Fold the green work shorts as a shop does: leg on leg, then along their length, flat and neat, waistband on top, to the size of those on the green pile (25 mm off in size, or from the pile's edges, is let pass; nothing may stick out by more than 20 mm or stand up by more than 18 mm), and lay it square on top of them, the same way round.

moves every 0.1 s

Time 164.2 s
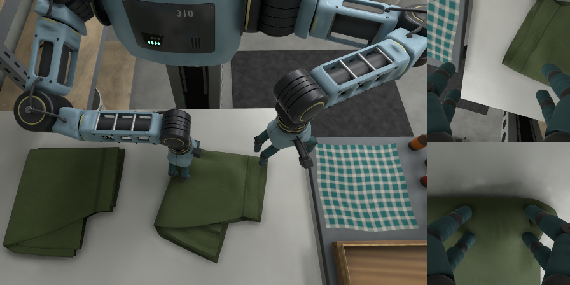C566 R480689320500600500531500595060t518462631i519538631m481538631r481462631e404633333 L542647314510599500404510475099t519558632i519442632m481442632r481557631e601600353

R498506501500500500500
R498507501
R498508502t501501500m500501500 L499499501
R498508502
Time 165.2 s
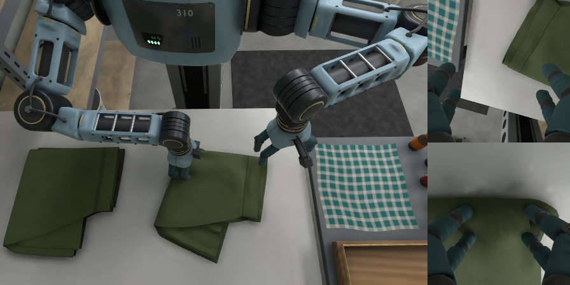C566 R479689320502600501531499595059t519462631i519538631m481537631r481462631e403634333 L541647314510599500404510475099t519558632i519442632m481442632r481557631e600600353

hold
R499502502499500501500r500499500
Rt499500500
Rm500502500
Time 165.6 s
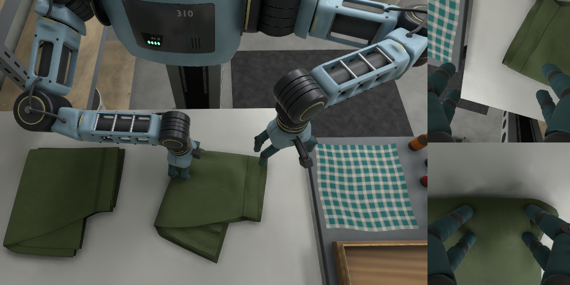C566 R479689320501600501531499595059t518462631i519538632m481538632r481462631e403634333 L542647314510599500404510475099t519558632i519442632m481442632r481557631e601600353

hold
Rt500499500
R499503502r500499499
R499505502
R499506502i500500499
Rm500503500
R499506502
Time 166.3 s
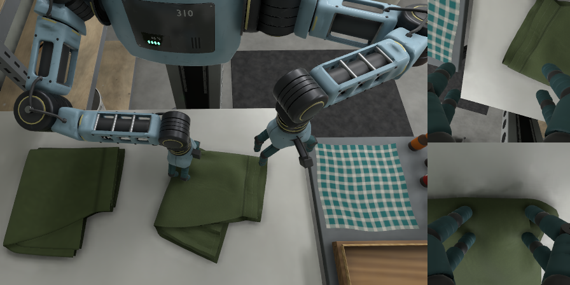C566 R479689320502600501531499595060t518462631i519538631m481537631r481462630e403634333 L541647314510599500404510475099t519558632i519442632m481442632r481557631e601600353

R499506501
R499507501
hold
Ri500500501r500499501
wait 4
Rt501500500
hold
hold
Rm500504501
Ri500501500
hold
hold
R499502502t499500500
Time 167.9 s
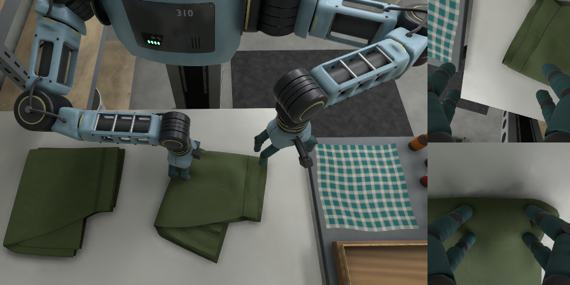C566 R480690320502600501531499595060t519462631i519538631m481538631r481462631e403634333 L541647314510599500404510475099t519558632i519442632m481442632r481557631e600600353

R498498503499500502500t499500501i500500501
R498493503m500504502
R499488503
R499485503499499502500m500502501
